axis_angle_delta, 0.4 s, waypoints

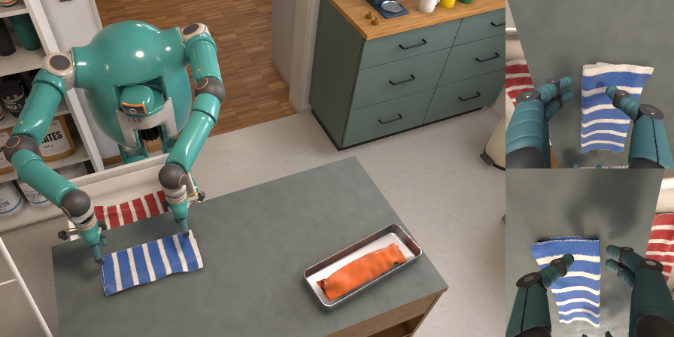R 589 -243 928, 3 1 -100, -100 2 -2, 47, tips 0 -32 146, 12 32 147, -12 31 147. L 588 11 930, 3 0 -100, 100 -2 3, 47, tips 0 33 145, 12 -31 147, -12 -31 147. Base. Camera 1397 -39 2101, -62 22 -76, 34 94 -1

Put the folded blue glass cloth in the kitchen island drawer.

right position: -0.6 0.4 -5.0; rotation: -0.30 0.16 0.94 0.5; gripper: 4.6; thumb: 0.0 0.1 0.0; index: 0.0 -0.1 0.0; middle: 0.0 -0.1 0.0
left position: 0.1 0.1 -5.0; rotation: -0.99 0.15 -0.05 0.1; thumb: 0.0 0.0 0.0; index: 0.0 0.0 0.0; middle: 0.0 0.0 0.0
base: 0.0 0.1 0.0
